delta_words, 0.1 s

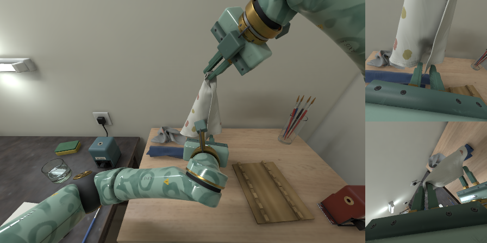R 72 102 351, -41 75 52, 56 66 -50, 9. L 80 311 333, 20 33 92, 98 1 -21, 18. Base. Head 0 36. Camera 1308, 0 59 81, 100 0 0

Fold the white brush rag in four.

R right 0 close 3 L down 1 away 1 tipaway 0 B500500500 E500500
